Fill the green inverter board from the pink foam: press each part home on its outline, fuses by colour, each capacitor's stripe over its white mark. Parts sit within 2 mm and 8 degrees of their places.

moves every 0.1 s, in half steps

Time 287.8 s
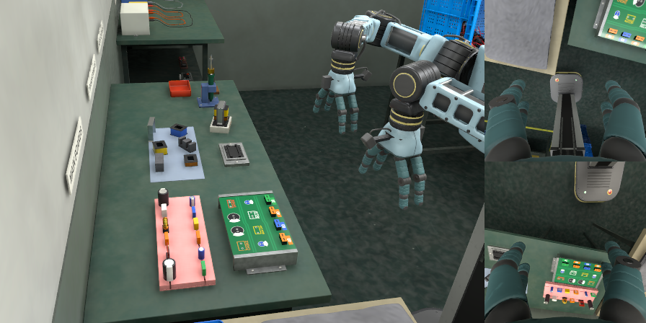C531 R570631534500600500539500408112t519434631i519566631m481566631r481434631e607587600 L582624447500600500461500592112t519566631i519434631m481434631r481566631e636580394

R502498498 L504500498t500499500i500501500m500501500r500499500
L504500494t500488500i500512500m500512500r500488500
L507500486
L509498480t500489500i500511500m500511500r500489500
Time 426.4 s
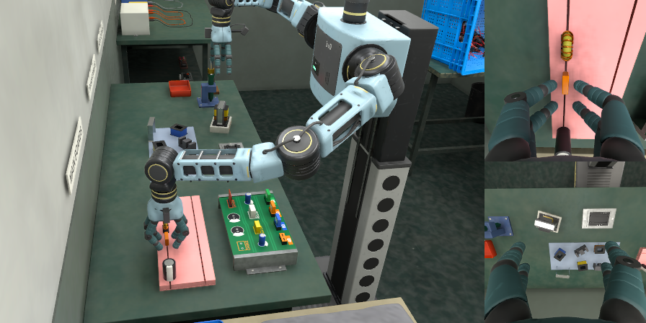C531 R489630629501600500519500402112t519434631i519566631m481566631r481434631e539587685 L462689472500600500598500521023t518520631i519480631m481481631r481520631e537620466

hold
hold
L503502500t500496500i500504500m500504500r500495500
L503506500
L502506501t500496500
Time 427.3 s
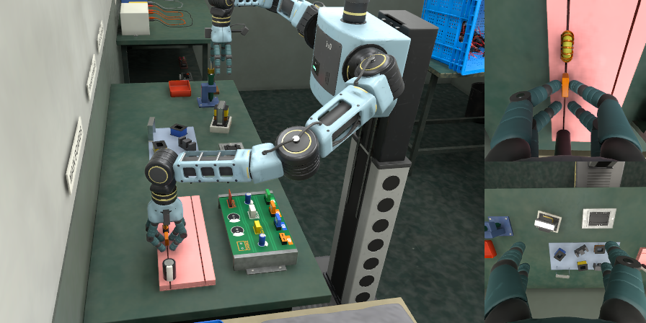C531 R489630629501600500519500402112t519434631i519566631m481566631r481434631e539587685 L462691472500600500598500521009t518512631i519487631m481487631r481511631e537620466

Lt500496500m500504500r500495500
Lt500496500i500504500
Lt500501500i500499500m500504500r500495500
L503494500m500504501
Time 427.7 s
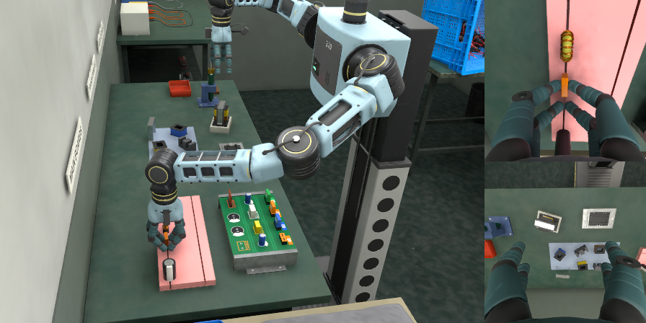C531 R489630629501600500519500402112t519434631i519566631m481566631r481434631e539587685 L462691472500600500598500521008t518511631i519487631m481491631r481506631e537620466

L503490500
L503478500t500499500i500501500r500499500
L503470500t500492497i500512495m500510494r500488494
L501466498t500485493i500523489m500521487r500478487
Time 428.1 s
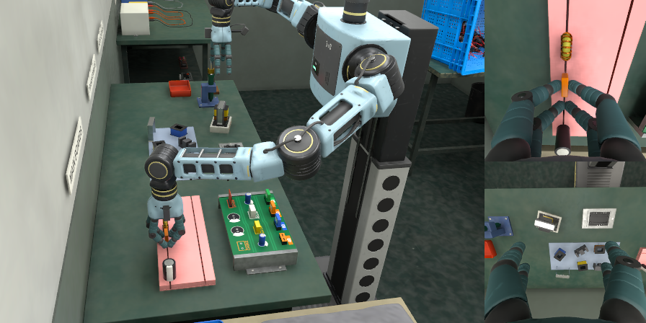C531 R489630629501600500519500402112t519434631i519566631m481566631r481434631e539587685 L462687472500600500598500521005t518510631i519489630m481493631r481505631e538619465

L501468498t500480489i500529483m500528481r500471480
L503478500r500472481
Lt500482491
Lm500526483
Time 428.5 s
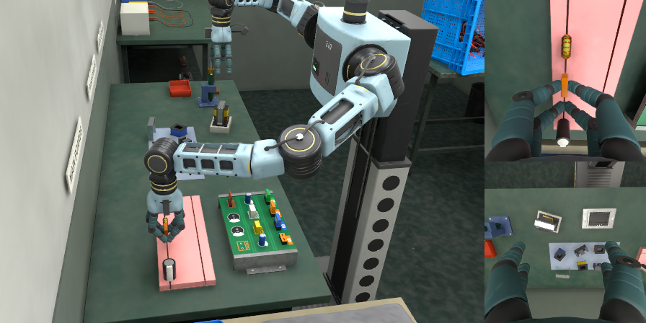C531 R489630629501600500519500402112t519434631i519566631m481566631r481434631e539587685 L462684472500600500598500521003t518508630i519490630m481494630r481504630e538618464

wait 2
L508488499
L521478498
L554466498e545504456
L587462497
